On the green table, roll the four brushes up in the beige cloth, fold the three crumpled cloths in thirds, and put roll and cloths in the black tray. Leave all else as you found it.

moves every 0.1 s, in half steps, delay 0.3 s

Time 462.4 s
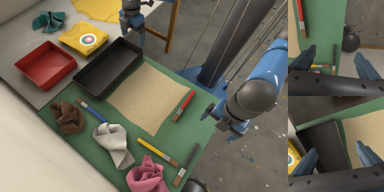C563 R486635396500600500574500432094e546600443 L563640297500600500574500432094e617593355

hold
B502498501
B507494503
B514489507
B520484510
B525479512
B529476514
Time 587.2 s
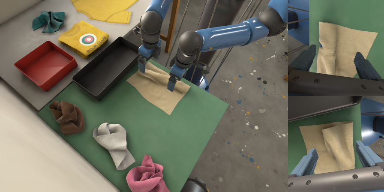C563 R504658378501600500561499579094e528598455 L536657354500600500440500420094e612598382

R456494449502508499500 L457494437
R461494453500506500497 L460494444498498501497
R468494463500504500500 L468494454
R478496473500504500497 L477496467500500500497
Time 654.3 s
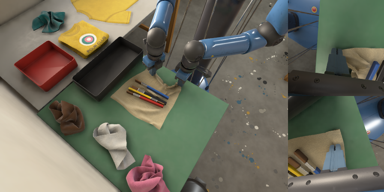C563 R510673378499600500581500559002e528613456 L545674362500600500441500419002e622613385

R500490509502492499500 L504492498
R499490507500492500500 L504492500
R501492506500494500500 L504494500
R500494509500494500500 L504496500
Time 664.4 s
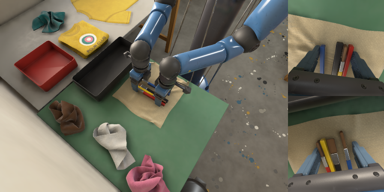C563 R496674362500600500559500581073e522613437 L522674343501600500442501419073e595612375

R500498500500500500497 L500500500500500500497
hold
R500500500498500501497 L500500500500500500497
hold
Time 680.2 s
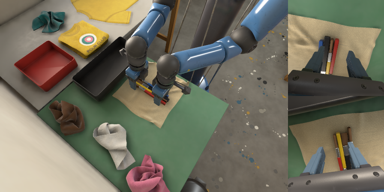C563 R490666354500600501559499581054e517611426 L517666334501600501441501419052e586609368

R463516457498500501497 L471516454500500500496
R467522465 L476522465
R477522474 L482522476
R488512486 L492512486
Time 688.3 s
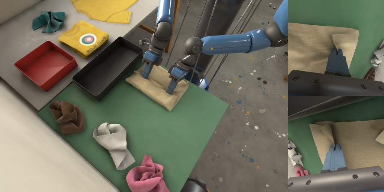C563 R500672371466582454549557566002e529608476 L529672349466582454451443434002e628612383

R501498502501500502516 L501498502500500500516
R501498502 L503498501
R501498502
hold
hold
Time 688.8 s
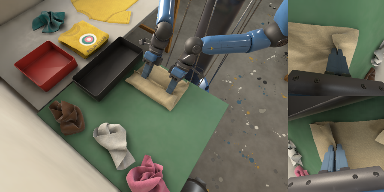C563 R500672371466582455548557567015e529608476 L529672350466582454451443434004e628612383

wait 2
R501498502 L502498504502500499500
R503496505503500496503 L504496507504500498503
R508494511508500493500 L508494511508500493500
R513492516511500492506 L513492516511500492506
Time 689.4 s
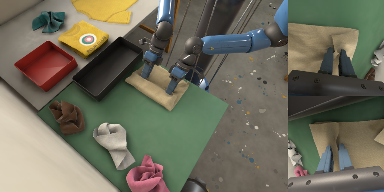C563 R500672371466582455548557567018e529608476 L530672350466582454451443434018e628612383

R516490521513500491500 L515490519515500490500
R517488523517500489506 L517488523516500487507
R518488524519500485500 L521486523519500485500
R519486526521500484506 L526486522523500483505
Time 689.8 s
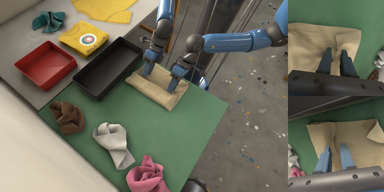C563 R503670375471588461552548571024e529608476 L532670353471588462448452429024e628612383

R521486530524500482500 L529486523524498482500
R523486531524500482500 L531486524524498482500
R522488529523500483500 L530490525523500483500
R521494530521500484500 L527494524519500485500
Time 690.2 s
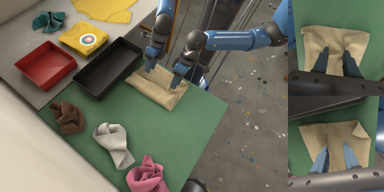C563 R506668380480594474556533576036e529609475 L537668358481595474444468424036e627612384

R521506530517500486500 L530506525516500487500
R522514529515500490503 L528516526515500490503
R519518526511500492500 L524518523513500491500
R516518521510500493500 L519516517510500493500
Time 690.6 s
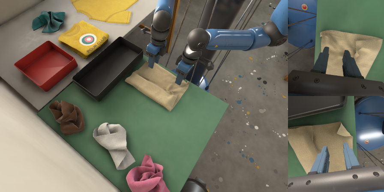C563 R512666388494599491559511580036e530610471 L544666364494599491441489420036e626613385

R508512511 L509510509
hold
L500500500
hold
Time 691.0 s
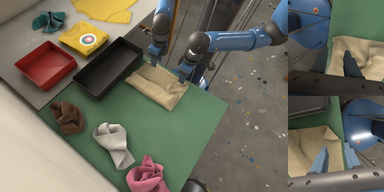C563 R515670392499600498559502581039e530610472 L548670368499600498441498419039e627612385

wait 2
R502504499500500500497 L498506501
R504510500500500500496 L497510504500500500497
R505514502 L496514505
R507514501 L496514505
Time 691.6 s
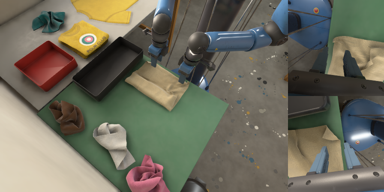C563 R515670392499600498559502581039e530610472 L548670368499600498441498419039e627612385

R507512501 L496512505
R504510500500500500497 L497510504
hold
hold
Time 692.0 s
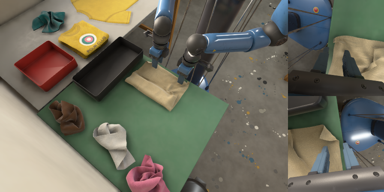C563 R517673392499600498559502581035e529610472 L548673369499600498441498419036e627612385

L500500500
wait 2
R500502500 L500502500
R500504500 L500504500
R500504500 L500504500
R500504500 L500504500
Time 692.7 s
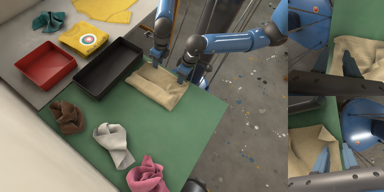C563 R517674392499600498559502581032e529610472 L547674369499600498441498419036e626613384

R500506500 L500504500
R500506500 L500504500
R500506500 L500504500
R500506500500500500496 L500504500502500499496
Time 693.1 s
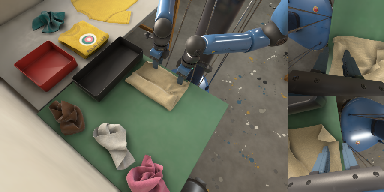C563 R517675392499600498559502581032e529610472 L547675369499600498441498419036e626613384

L499506498
R496506497 L498504496
R496506497502500499496 L497504495500500500500
R496506497 L497504495500500500496
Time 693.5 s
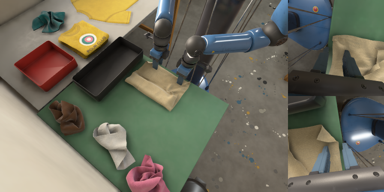C563 R517675392498600498559503581032e529610472 L547675369499600498441498419036e626612384

R496504497502500499496
L498504496502500499496
R498506496500500500496 L497504495
R497506495 L498506496499500498496
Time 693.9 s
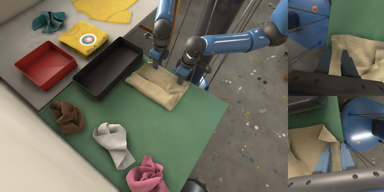C563 R516675391498600498559503581020e529610471 L547675368499600498441498419027e625613384

R496506497502498499496 L498506496
R496504497 L498504496502500499496
R496506497500500500497 L497504495
R496506497 L497506495500500500496
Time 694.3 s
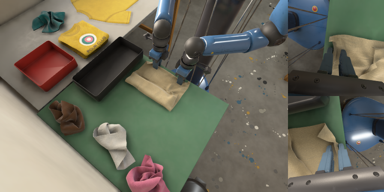C563 R516675391498600498559503581016e529610470 L546675367499600498441498419019e625613384

R497506499502500499497 L497506495
R496506497 L498504496502500499497
hold
L499506498500500500497
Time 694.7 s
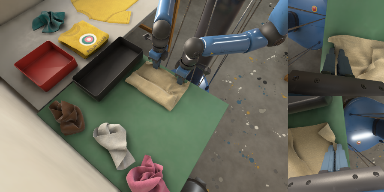C563 R515675390499600498559503581007e529610470 L545675367499600498441498419011e624613384

hold
hold
hold
R495486496498500501500 L498486496498500501500
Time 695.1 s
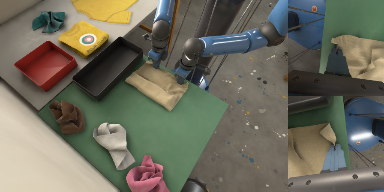C563 R515675390499600499559502581002e529611469 L545675366499600499441498419002e623613384

R493466490496500505500 L496464493496500502500
R491450487494500506500 L493450490495500503500
R490444485494500506500 L492446489493500504500
R488446482490500507500 L489446483490500507500
